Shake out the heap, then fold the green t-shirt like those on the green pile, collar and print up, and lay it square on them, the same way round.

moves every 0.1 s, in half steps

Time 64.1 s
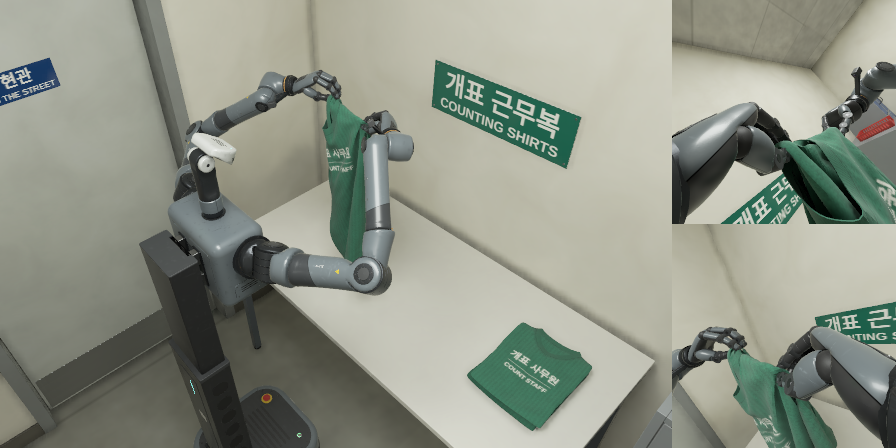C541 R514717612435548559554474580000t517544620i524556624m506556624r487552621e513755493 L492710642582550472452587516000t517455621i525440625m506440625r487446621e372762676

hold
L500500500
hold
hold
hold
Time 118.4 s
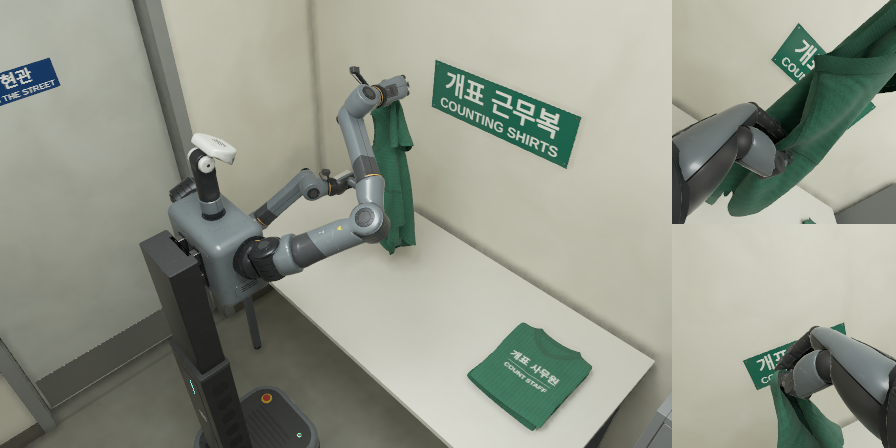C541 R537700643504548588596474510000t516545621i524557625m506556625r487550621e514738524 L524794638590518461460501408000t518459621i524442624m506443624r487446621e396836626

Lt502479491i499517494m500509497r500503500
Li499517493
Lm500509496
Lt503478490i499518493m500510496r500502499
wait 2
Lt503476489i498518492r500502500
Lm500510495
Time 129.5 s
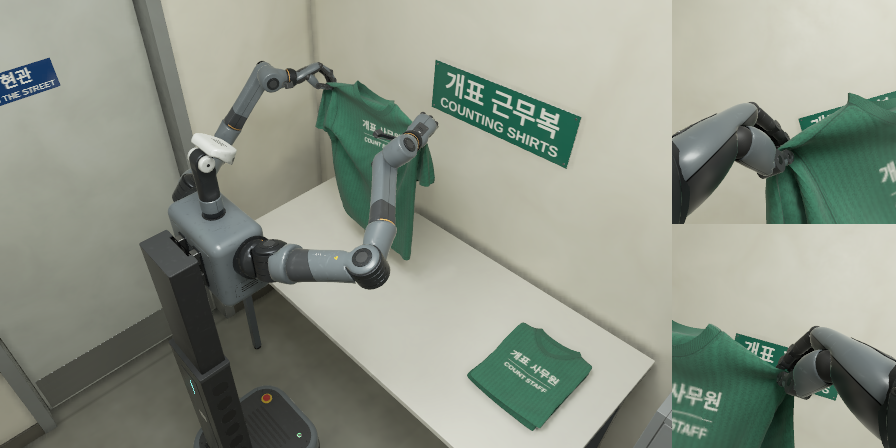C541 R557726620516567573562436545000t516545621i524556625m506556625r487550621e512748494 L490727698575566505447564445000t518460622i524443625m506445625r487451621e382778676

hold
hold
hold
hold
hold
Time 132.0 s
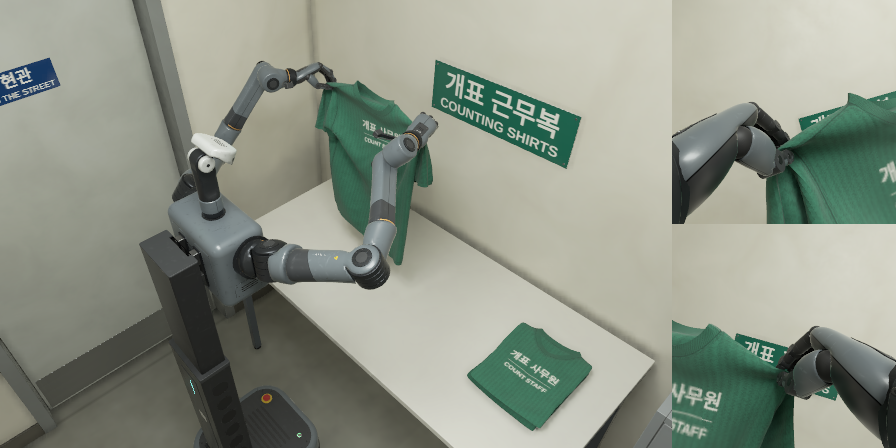C541 R557726620516567573562436545000t516545621i524556625m506556625r487550621e512748494 L490727698575566505447564445000t518460622i524443625m506445625r487451621e382778676

hold
hold
hold
hold
hold
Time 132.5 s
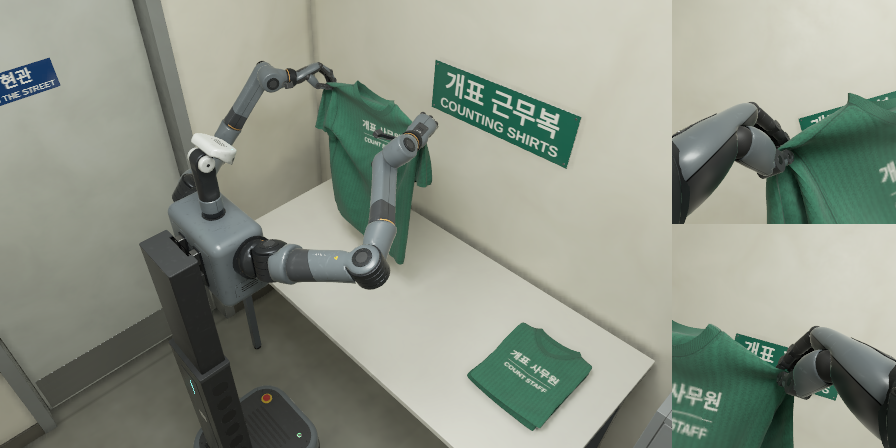C541 R557726620516567573562436545000t516545621i524556625m506556625r487550621e512748494 L490727698575566505447564445000t518460622i524443625m506445625r487451621e382778676

hold
hold
hold
hold
hold
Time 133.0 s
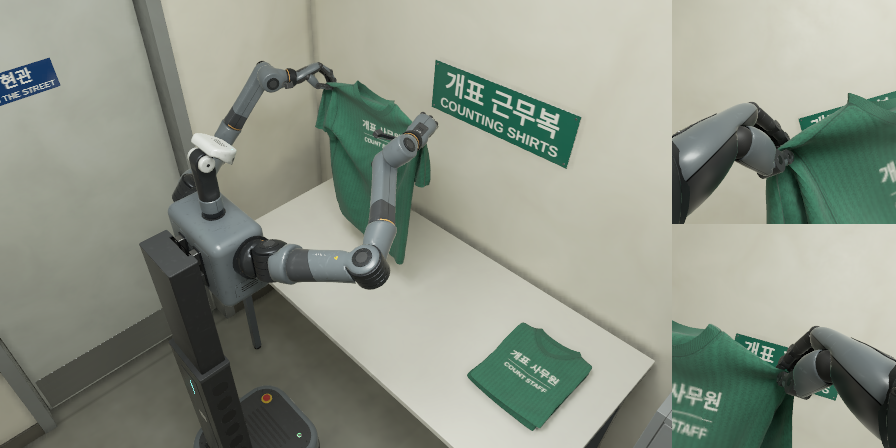C541 R557726620516567573562436545000t516545621i524556625m506556625r487550621e512748494 L490727698575566505447564445000t518460622i524443625m506445625r487451621e382778676

hold
hold
hold
hold
hold
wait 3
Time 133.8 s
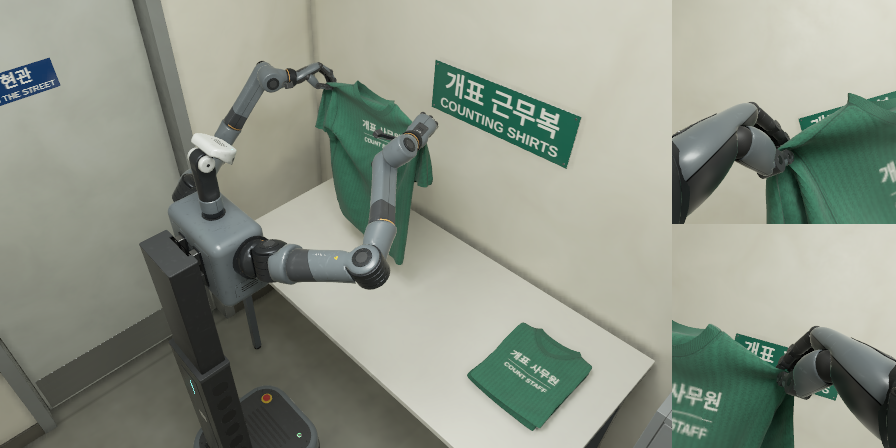C541 R557726620516567573562436545000t516545621i524556625m506556625r487550621e512748494 L490727698575566505447564445000t518460622i524443625m506445625r487451621e382778676

hold
hold
hold
hold
hold
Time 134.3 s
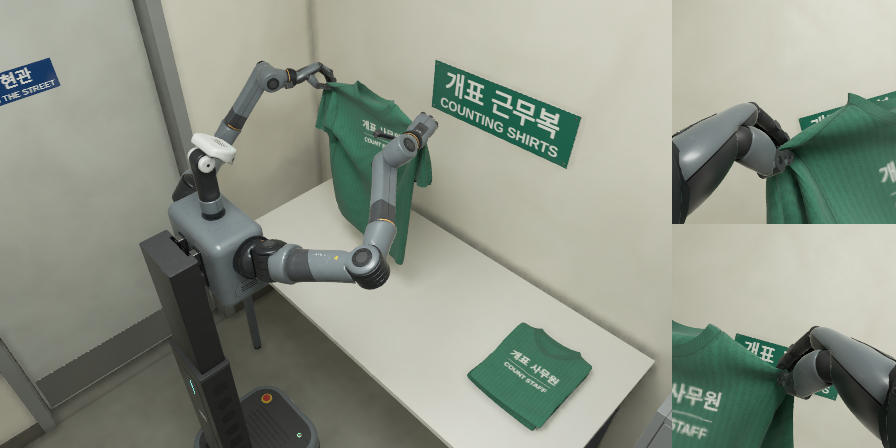C541 R557726620516567573562436545000t516545621i524556625m506556625r487550621e512748494 L490727698575566505447564445000t518460622i524443625m506445625r487451621e382778676

hold
hold
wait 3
B507500500
B520500501
B534500501
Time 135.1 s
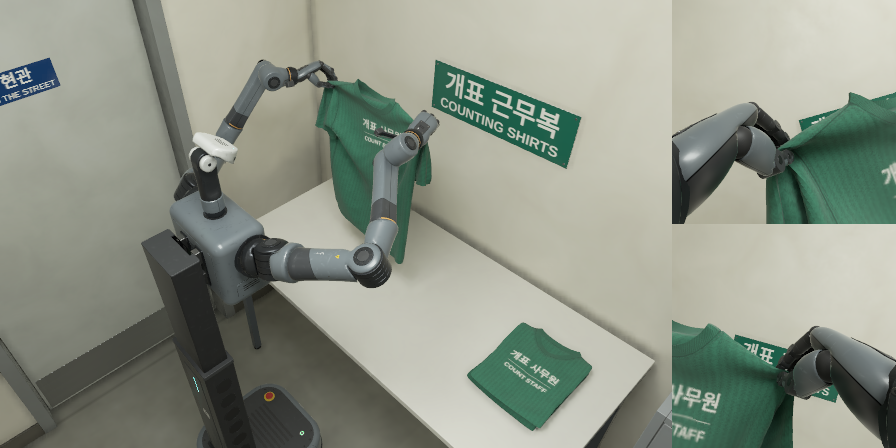C541 R559725621516566573562435545000t516545621i524556625m506556625r487550621e515748496 L492725700575566506447565445000t518460622i524443625m506445625r487451621e385778678

B543500502
B549500502
B549500503
B544500503
B534500502
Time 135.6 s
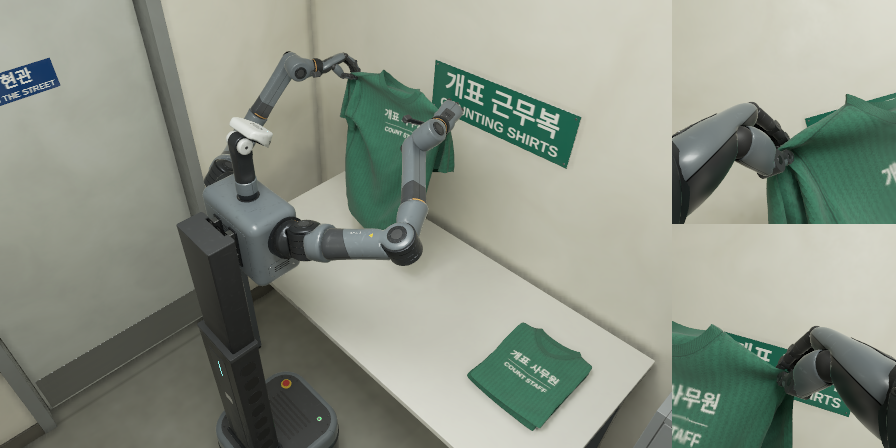C541 R581728642515567573562436546000t516545621i524556625m506556625r487550621e533748513 L513728719574567505447564444000t518460622i524443625m506445625r487451621e403778694

B520500501
hold
hold
hold
hold
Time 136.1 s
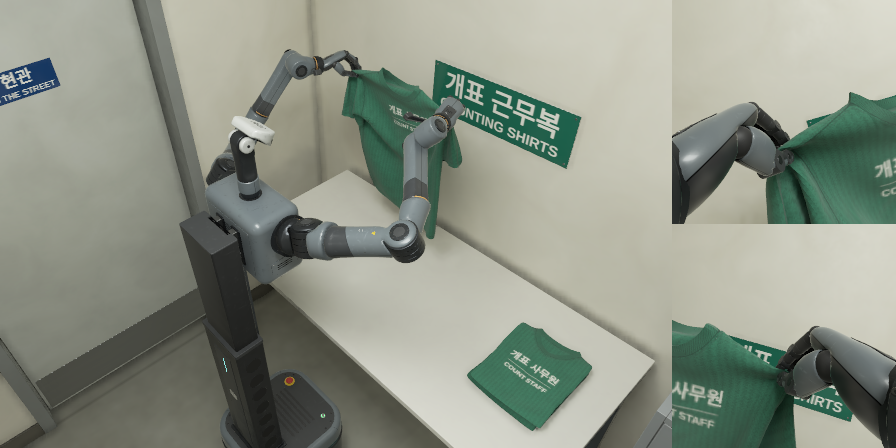C541 R580726642515566573561435546000t516545621i524556625m506556625r487550621e537748517 L512726720575566506448565445000t518460622i524443625m506445625r487451621e406778697

hold
hold
hold
hold
hold
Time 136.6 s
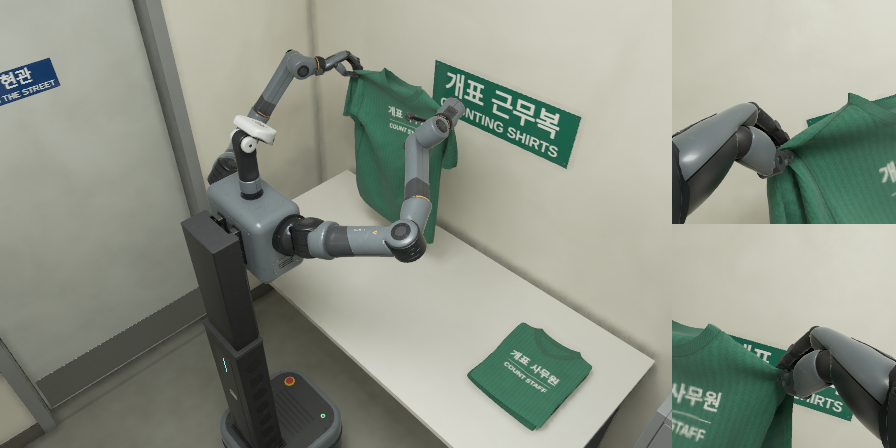C541 R582727643515567573562436546000t516545621i524556625m506556625r487550621e537748516 L514727720575566506447564444000t518460622i524443625m506445625r487451621e406778697

hold
L500500500
hold
hold
hold
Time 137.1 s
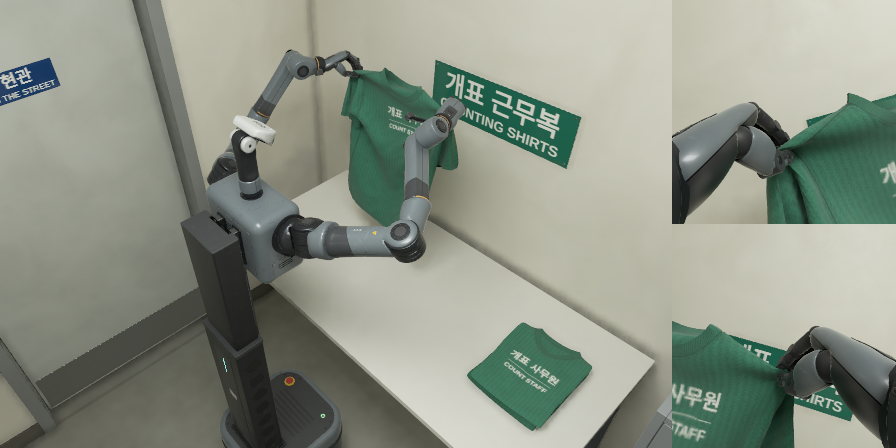C541 R582727643515567573562436546000t516545621i524556625m506556625r487550621e537748516 L514727720575566506447564444000t518460622i524443625m506445625r487451621e406778697

hold
hold
hold
hold
hold
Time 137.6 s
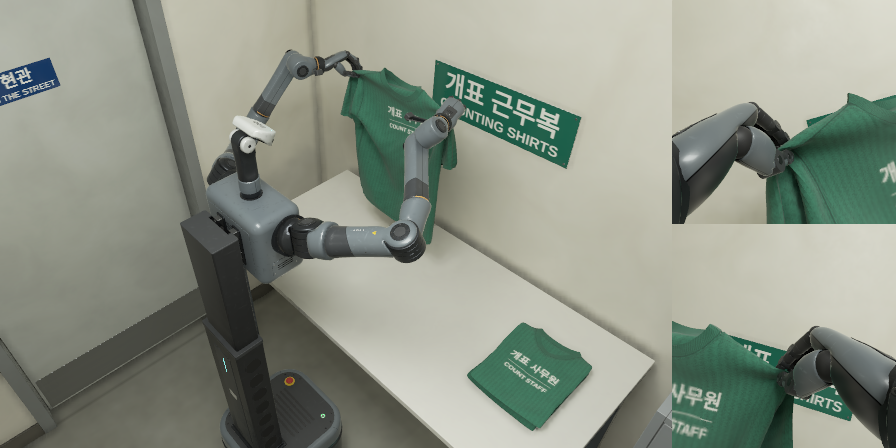C541 R581726642515567573562436546000t516545621i524556625m506556625r487550621e537748516 L513727720575566506447564444000t518460622i524443625m506445625r487451621e406778697

hold
hold
hold
hold
hold
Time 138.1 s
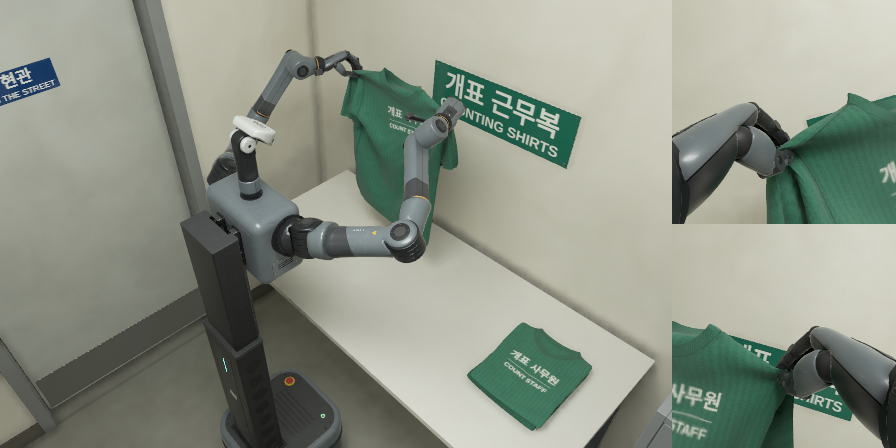C541 R581726642515566573562436546000t516545621i524556625m506556625r487550621e537748516 L513727720575566506447564444000t518460622i524443625m506445625r487451621e406778697

hold
hold
hold
hold
hold
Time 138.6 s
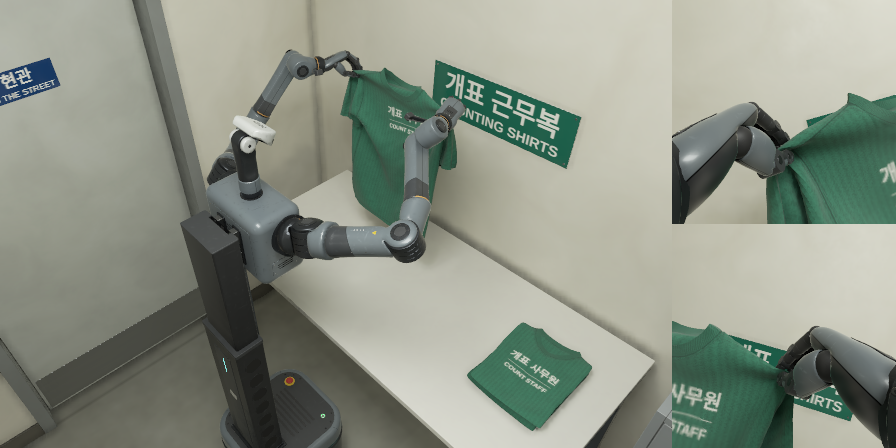C541 R582726642515567573562436546000t516545621i524556625m506556625r487550621e537748516 L513727720575566506447564444000t518460622i524443625m506445625r487451621e406778697

hold
hold
hold
hold
hold
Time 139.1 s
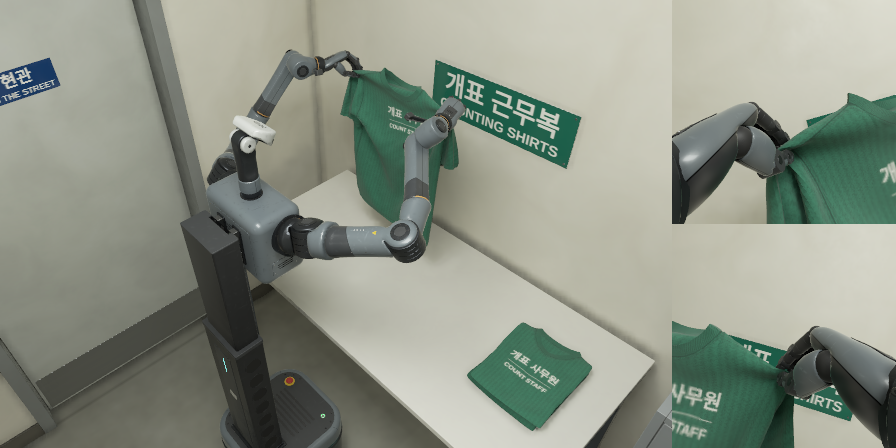C541 R582726642515567573562436546000t516545621i524556625m506556625r487550621e537748516 L513727720575566506447564444000t518460622i524443625m506445625r487451621e406778697

hold
hold
hold
hold
hold
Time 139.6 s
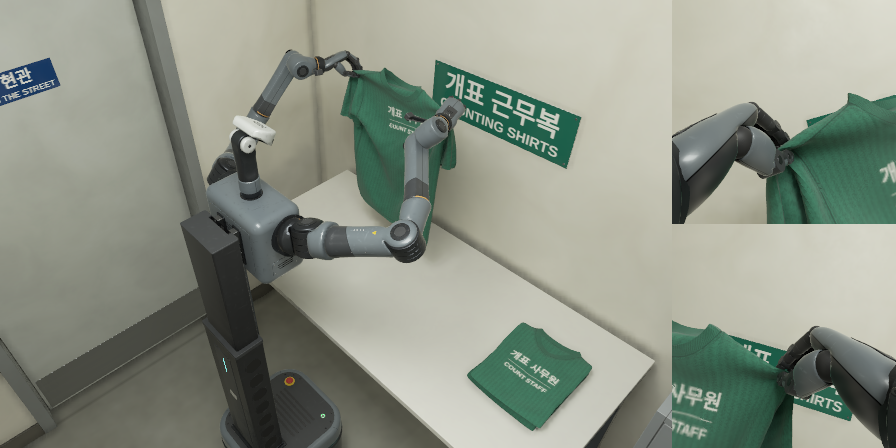C541 R582726642515567573562436546000t516545621i524556625m506556625r487550621e537748516 L513727720575566506447564444000t518460622i524443625m506445625r487451621e406778697

hold
hold
hold
hold
hold
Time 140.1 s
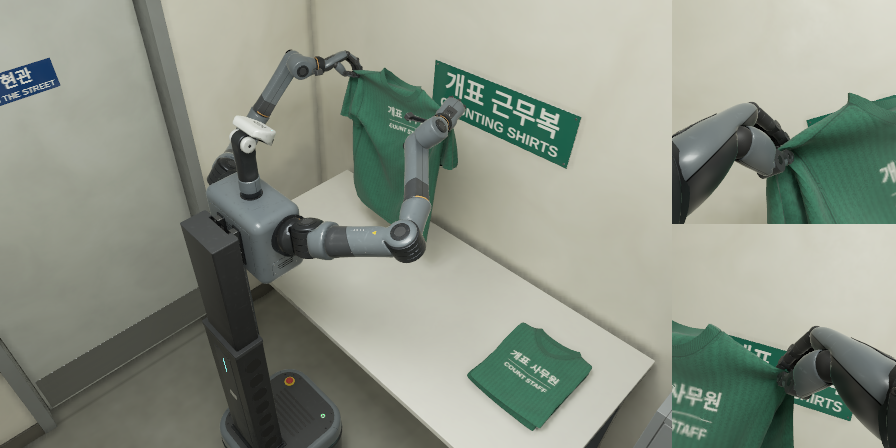C541 R582726642515567573562436546000t516545621i524556625m506556625r487550621e537748516 L513727720575566506447564444000t518460622i524443625m506445625r487451621e406778697

hold
hold
hold
hold
hold
hold
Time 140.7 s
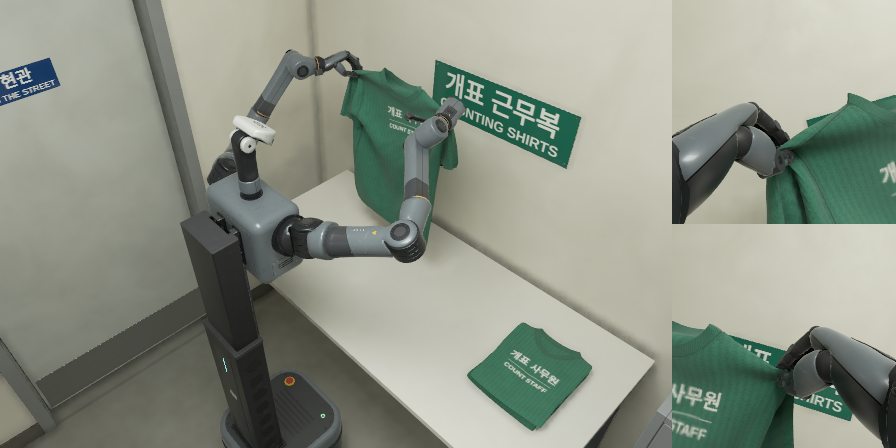C541 R582726642515567573562436546000t516545621i524556625m506556625r487550621e537748516 L513727720575566506447564444000t518460622i524443625m506445625r487451621e406778697

hold
hold
hold
hold
hold
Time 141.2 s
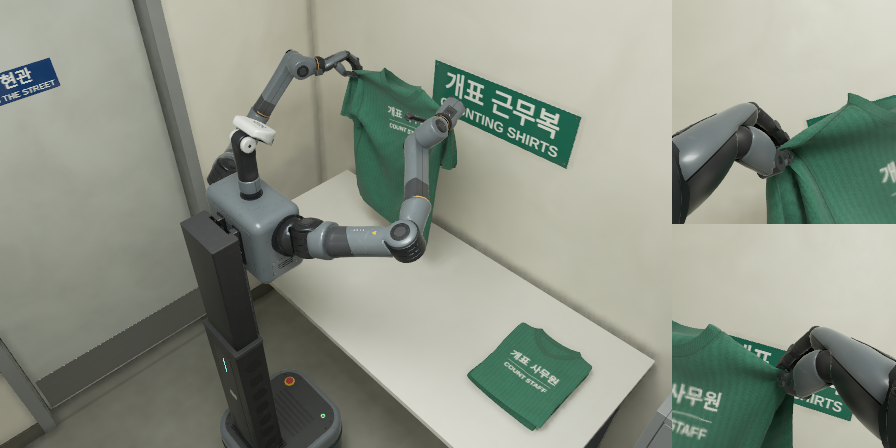C541 R582726642515567573562436546000t516545621i524556625m506556625r487550621e537748516 L513727720575566506447564444000t518460622i524443625m506445625r487451621e406778697

hold
hold
hold
hold
hold
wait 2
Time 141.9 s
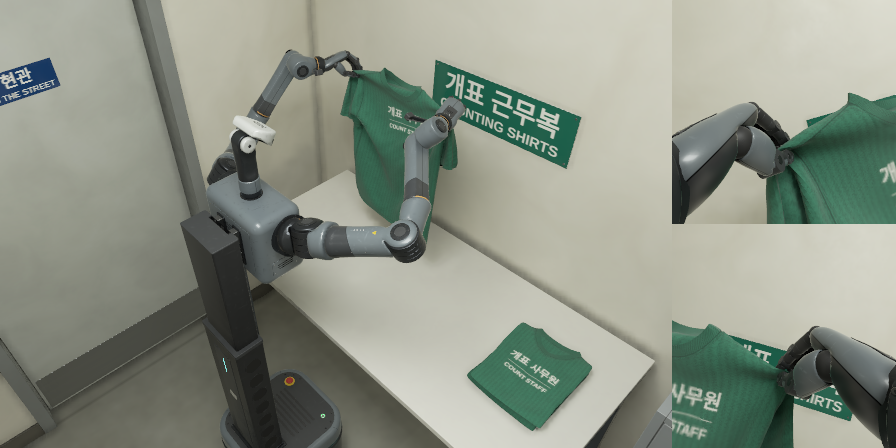C541 R582726642515567573562436546000t516545621i524556625m506556625r487550621e537748516 L513727720575566506447564444000t518460622i524443625m506445625r487451621e406778697

hold
hold
hold
hold
hold
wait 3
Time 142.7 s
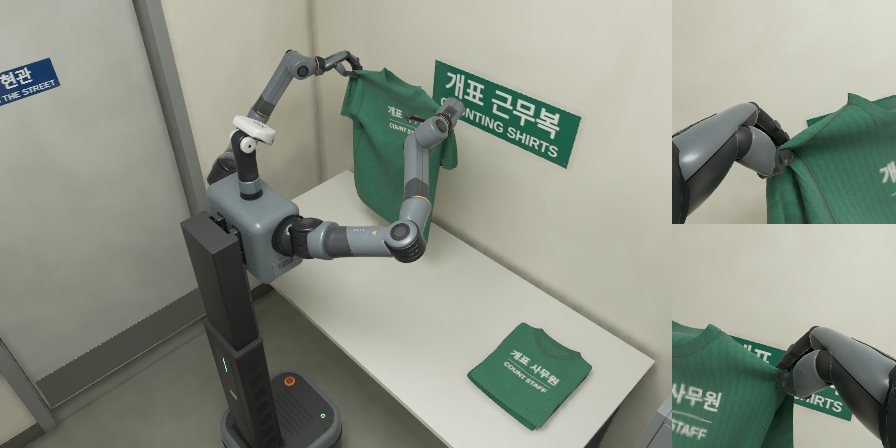C541 R582726642515567573562436546000t516545621i524556625m506556625r487550621e537748516 L513727720575566506447564444000t518460622i524443625m506445625r487451621e406778697

hold
hold
hold
hold
hold
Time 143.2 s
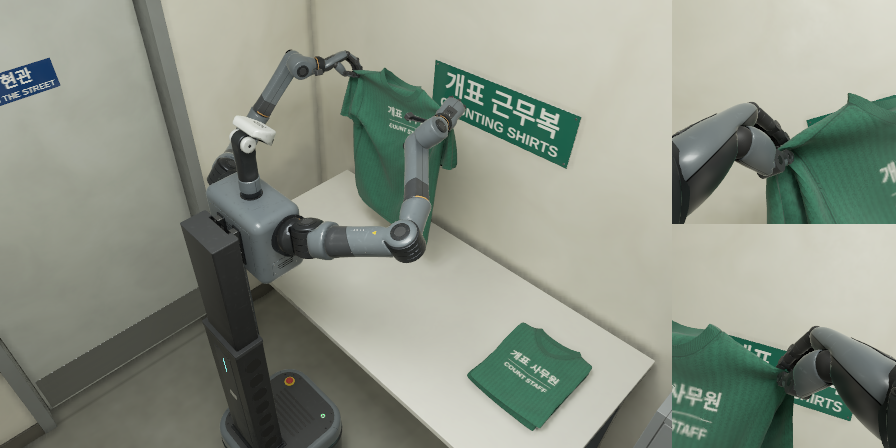C541 R582726642515567573562436546000t516545621i524556625m506556625r487550621e537748516 L513727720575566506447564444000t518460622i524443625m506445625r487451621e406778697

hold
hold
hold
hold
R506500505 L506500505500498497500
R515500513501500498500 L514500512
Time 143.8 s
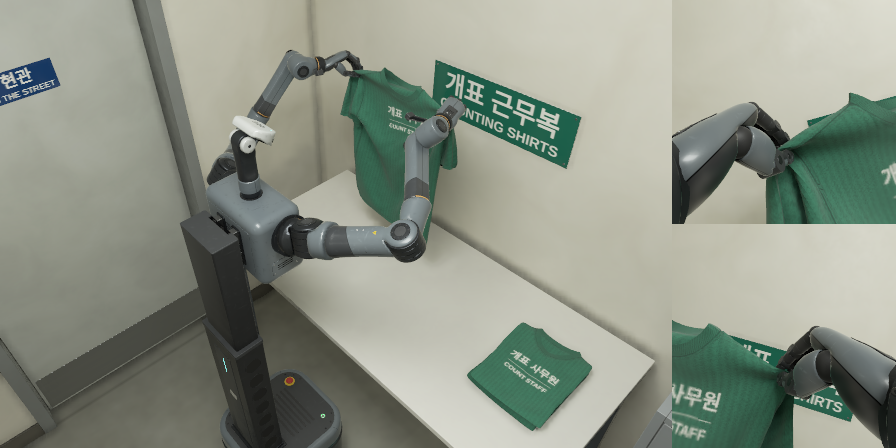C541 R582726643515566573561436546000t516545621i524556625m506556625r487550621e537748517 L514727721575566506448565444000t518460622i524443625m506445625r487451621e406778697

R524502521504502495500 L524502521500496494500
R533506529504502495500 L533502529498492493500
R539508534505504494500 L539504534498490490500
R542508537507504492500 L543508535498490487500
R541510536507502492500 L541510536498488487500
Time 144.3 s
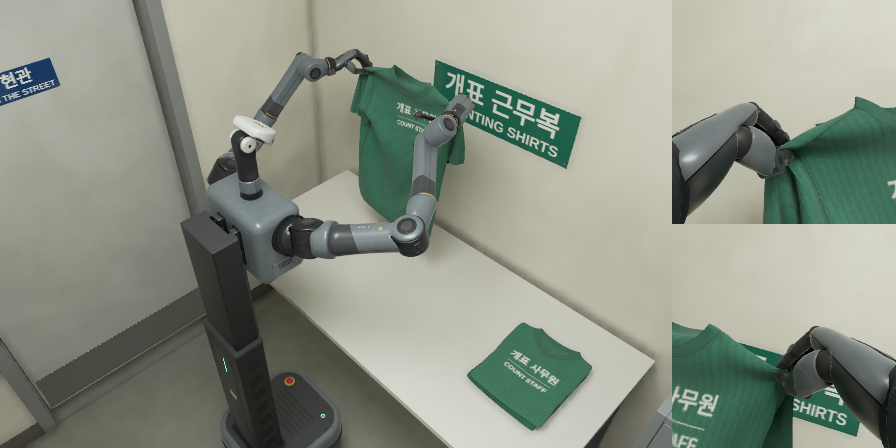C541 R592728652520562576559431541000t516545621i524556625m506556625r487550621e541752526 L524728729580559511458567439000t518460622i524444625m506445625r487451621e412778696

R539510534507502492500 L538510533499488489500e531510492
R536512532507504492500 L536510532499490489500
R535514530507504492500 L536512529498490487500
R533516529507504492500 L534514528498488487500
R532516528507504492500 L532516528499488489500
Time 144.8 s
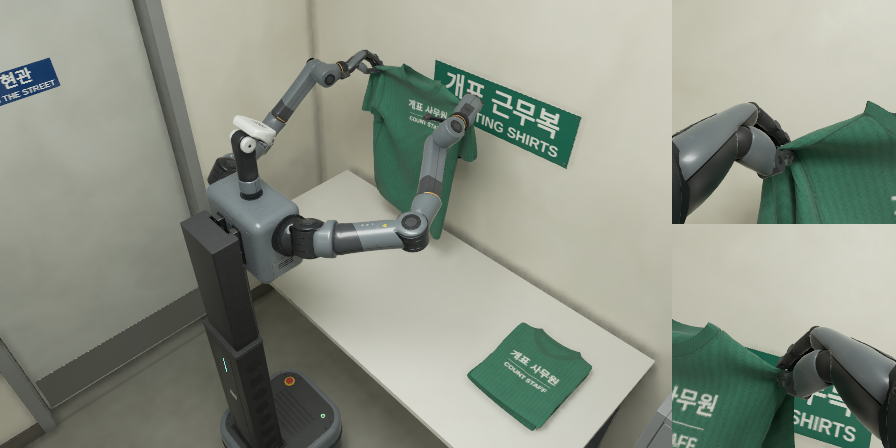C541 R602731661526557578555425536000t516545621i524556625m506556625r487550621e544758537 L534731738584551518471570434000t518460622i524444625m506445625r487451621e420780694

R529516525508504494500 L529516525499488489500
R527518524508502494500 L527518524499490489500
R527522521505502494500 L524520521499492492500
R524526521504504495500 L524524521
R521530518503504497500 L523530520500498497500
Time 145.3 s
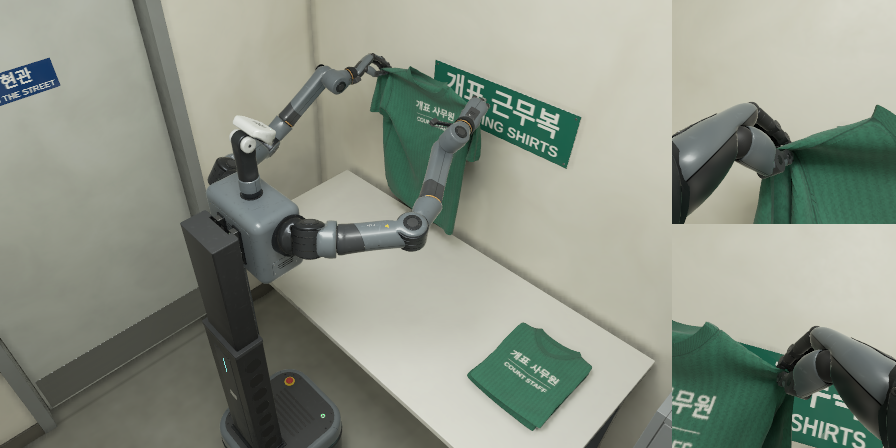C541 R609737667531552580552421531000t516545621i524556625m506556625r487550621e545767547 L542737745586546523480571432000t518460622i524444625m506445625r487451621e425782692

R521538518501502496500 L521536518e516514490
R520544517501502496500 L518544519
R518550516503504497500 L517548517
R515548510 L514548515
R511544509503502497500 L512542511
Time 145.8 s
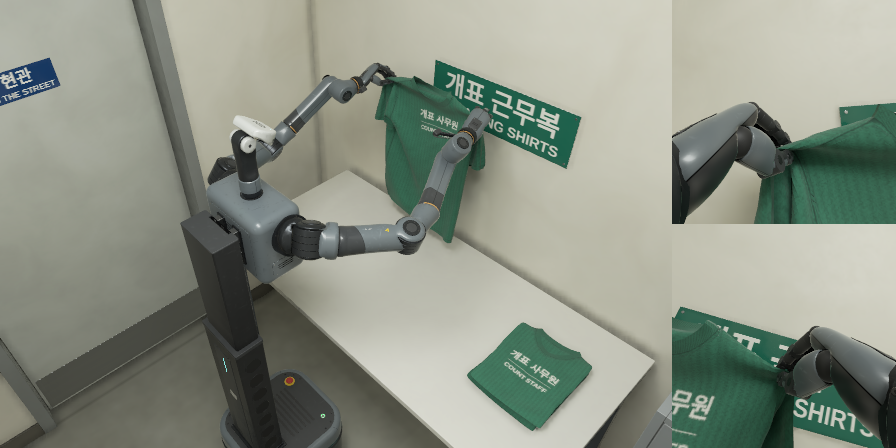C541 R614749672534550580551419529000t516545621i524556625m506556625r487550621e544777554 L547749749586545523481571432000t518460622i524444625m506445625r487451621e428785691

R508532507 L508530507
R505522504 L503520503
R501510498 L500510500
hold
R498498499
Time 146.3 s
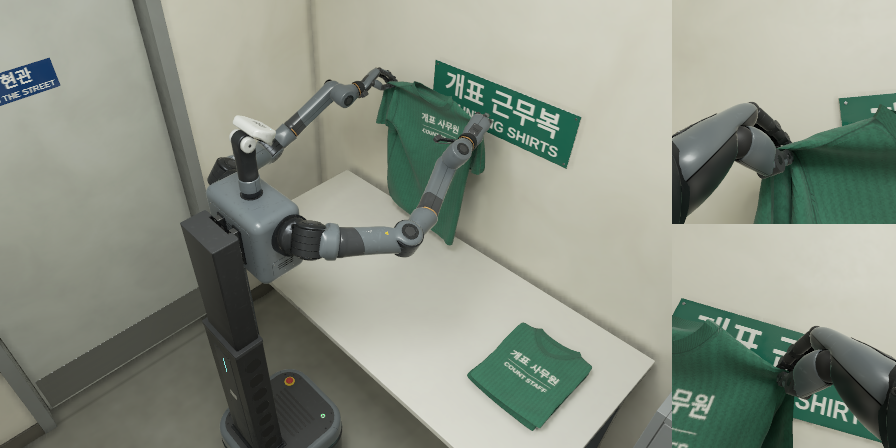C541 R615753673534549580550418528000t516545621i524556625m506556625r487550621e542782556 L548753750586545523481571432000t518460622i524444625m506445625r487451621e428787690

hold
hold
hold
R500498500 L499500502
R500498500
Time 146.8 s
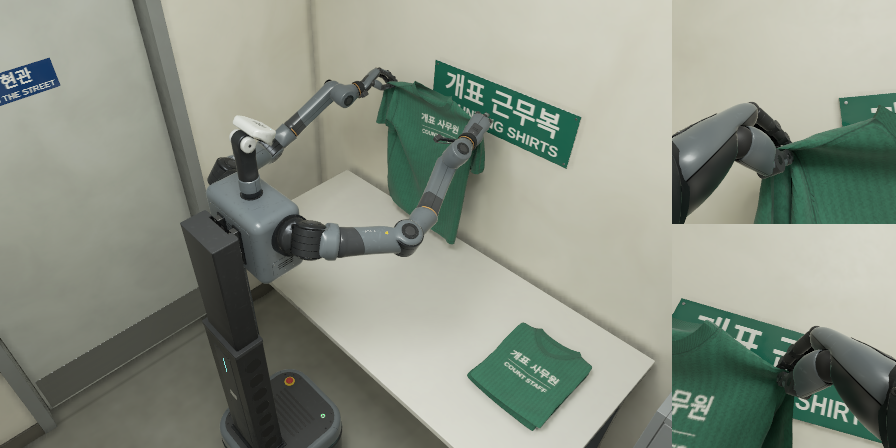C541 R616753673534549580550418528000t516545621i524556625m506556625r487550621e542782557 L548753750586545523481571432000t518460622i524444625m506445625r487451621e428787690

R500498500 L500498500
L500498500
hold
hold
hold
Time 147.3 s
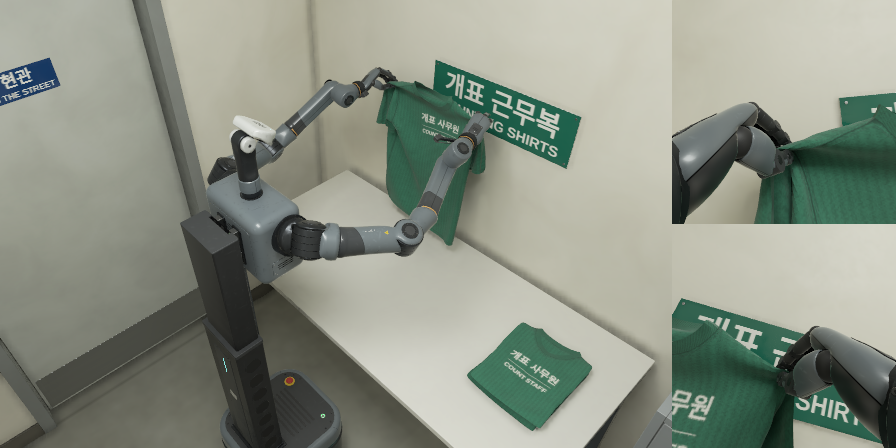C541 R616753673534549580550418528000t516545621i524556625m506556625r487550621e542782557 L548753750586545523481571432000t518460622i524444625m506445625r487451621e428786690

hold
hold
hold
hold
hold
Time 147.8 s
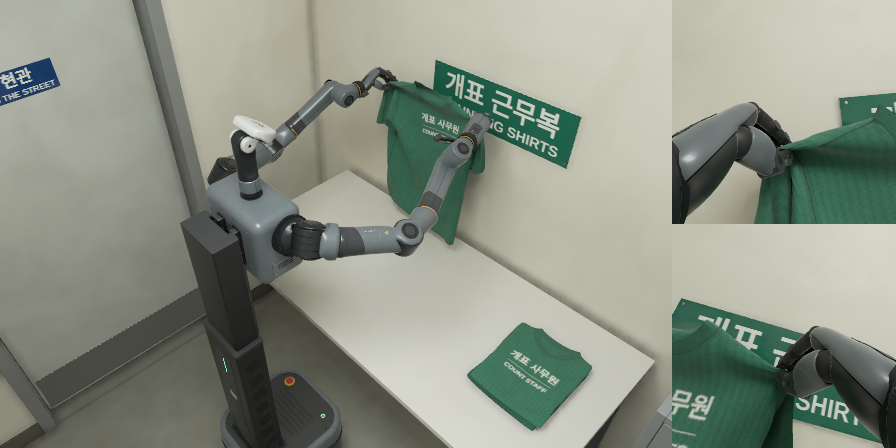C541 R616753673534549580550418528000t516545621i524556625m506556625r487550621e542782557 L548753750586545523481571432000t518460622i524444625m506445625r487451621e428786690

hold
hold
hold
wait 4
R498510499 L497510497
R497522497 L495522496
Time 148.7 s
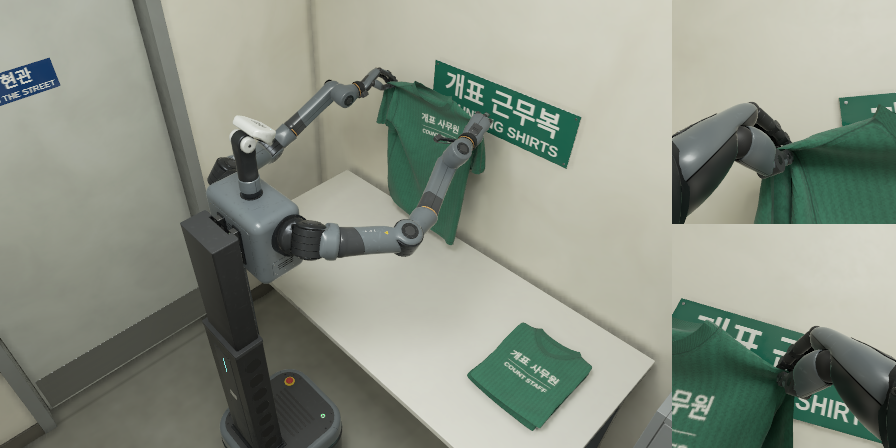C541 R616754673534549580550418528000t516545621i524556625m506556625r487550621e542783557 L548754750586545523481571432000t518460622i524444625m506445625r487451621e428787690

R492538493 L491538495
R491548489499498502500 L489546491499502502500e484536494
R483556483499498504500 L482556487
R477554477 L474556478500500500500
R468554469499498502500e491542455 L465554470
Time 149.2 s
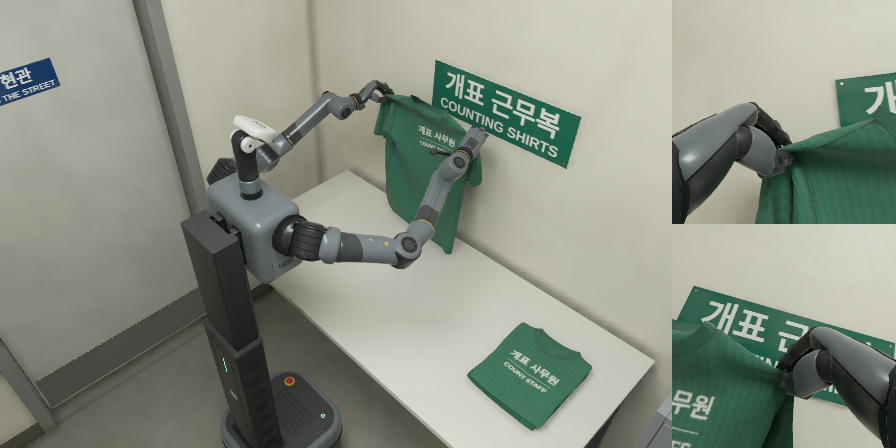C541 R613765671533550580551419529000t516545621i524556625m506556625r487550621e540793552 L545765748586546522480570432000t518460622i524444625m506445625r487451621e422797688

R461550463497498503500 L459550464
R458550460499498504500 L459550462
R458550463499498504500 L458550463499502502500
R459550464495498506500 L459552464499504504500
R461550466492496506500 L460550467498506506500
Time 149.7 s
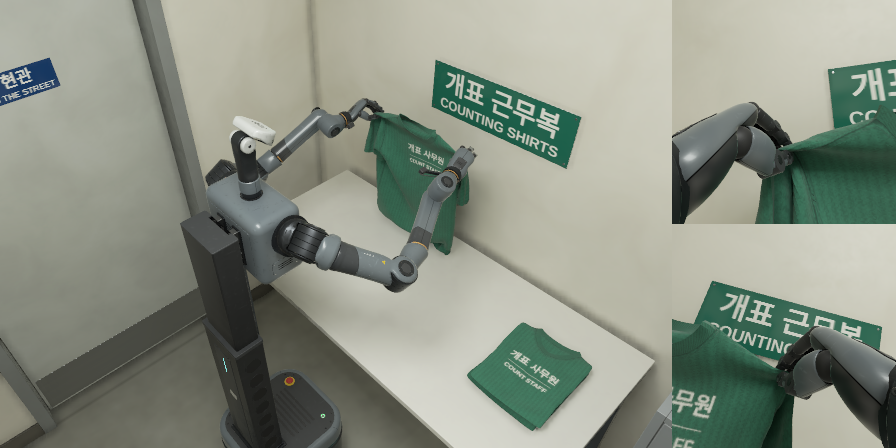C541 R601781660530553579554422532000t516545621i524556625m506556625r487550621e537803538 L534781738586547522479570432000t518460622i524444625m506445625r487451621e410812684

R461550466492496506500 L460550467496508507500
R461550466492498506500 L460550467496508507500e447518491
R461548466492498506500 L461550466496508507500e448518486
R462550464492498506500 L461548466496508507500
R461550466493496508500 L461548466496508507500
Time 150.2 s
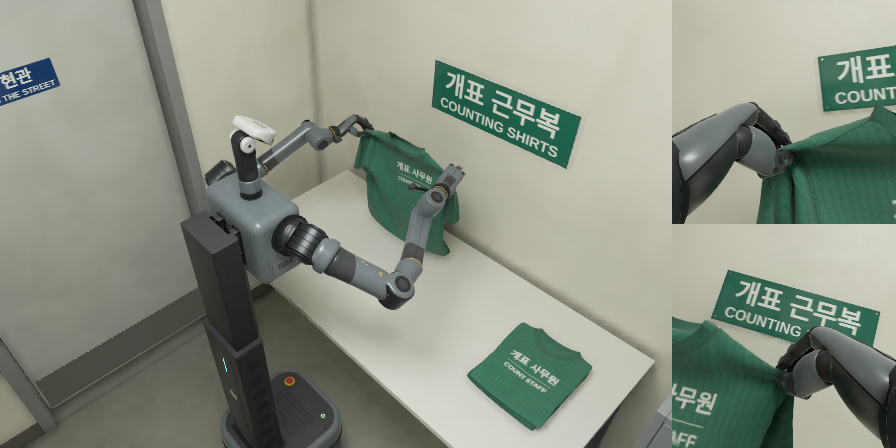C541 R591795651525561576557428539000t516545621i524556625m506556625r487550621e533806525 L523795728584553515470566431000t518460622i524444625m506445625r487451621e395817681

R461550466493496508500 L460550467495508509500
R461548466492498506500i499482492 L458550466496508510500
R459548464493498505500 L458548466498506509500
R459548464493498505500e480500456 L458548466496506507500
R459548464492498506500e482496457 L461548466496508507500
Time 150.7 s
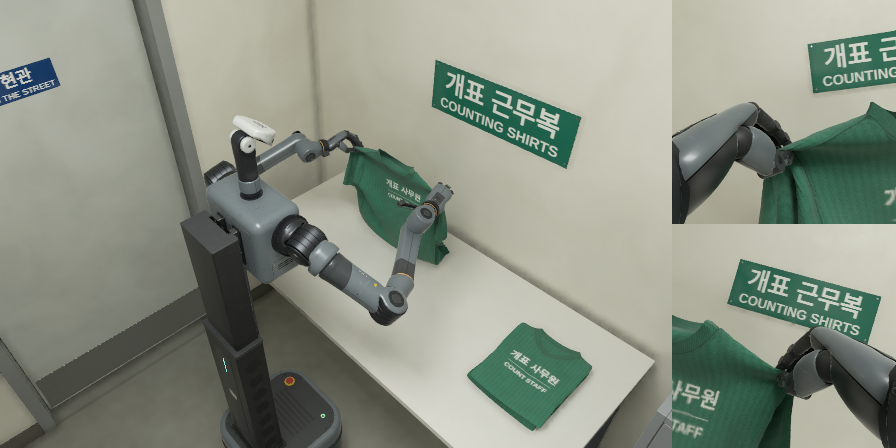C541 R580809642520566572560434545000t516545621i524556625m506556625r487550621e527809513 L512808719580559508461562431000t518460622i524444625m506445625r487451621e381818677

R462548464492496506500 L461550466496508507500
R461548466493496508500 L461550466496508507500
R461548466493498508500 L458548466496508507500
R459548464492498506500 L458548466496508507500
R459548464492498506500 L458548466496506507500
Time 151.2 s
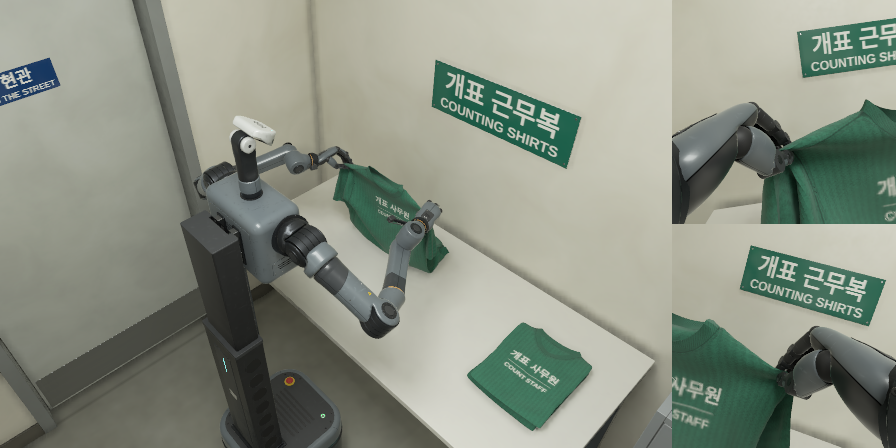C541 R569822633514572568563441550000t516545621i524556625m506556625r487550621e520810503 L501822710576565501453557433000t518460622i524444625m506445625r487451621e367815674

R459548464492498506500 L461548466498506509500
R461550466492498506500 L461548466498508509500
R461548466492496506500 L460550467496508507500
R461550466492496506500 L459550464495506509500
R459548464492498506500 L459548464498506509500
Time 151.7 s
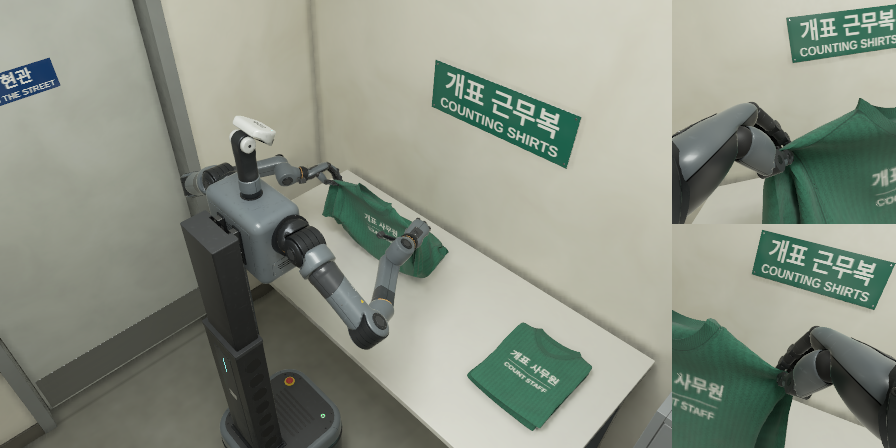C541 R559836623508578563565448556000t516545621i524556625m506556625r487550621e511810494 L491835700571570495445551434000t518460622i524444625m506445625r487451621e356810670

R459550464493498505500 L459548464498506509500
R461550466493498505500 L461550466498506509500
R461550466493498505500e464502477 L461550466498504509500
R461550466493498505500e463502478 L461550466499504510500
R461552466493498505500e460504478 L461550466499504510500
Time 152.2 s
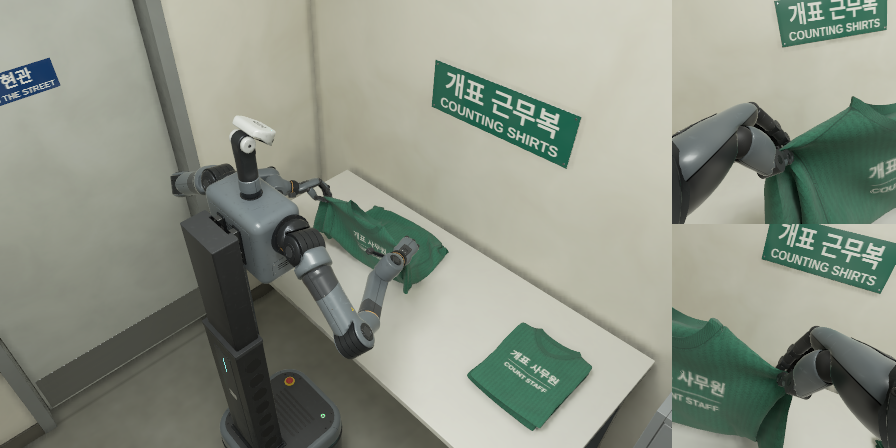C541 R548849614504582558566455560000t516545621i524556625m506556625r487550621e501812487 L480849691565576491438545436000t518460622i524444625m506445625r487451621e348806666

R458552466495498503500e459506480 L460550467499504510500
R461550466495500503500e458506481 L461550466499504510500
R461552466493500505500e458504484 L461552466499504510500
R461552466493498505500e457504486 L461552466498504509500
R459552464492498503500 L461550466501504508500
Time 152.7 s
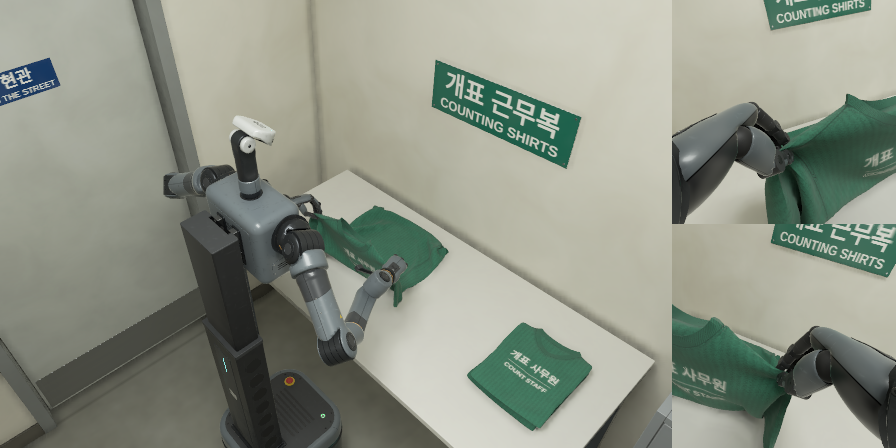C541 R538862606501584554567460562000t516545621i524556625m506556625r487550621e489814483 L470862683558580489433540438000t518460622i524444625m506445625r487451621e343804661

R458550466492498503500 L461548466501504508500
R458550466493498505500 L459548464499504510500
R459550464493498505500 L459550464499504510500
R459550464493498505500 L459550464498504509500
R459548464493498505500 L459548464498504509500
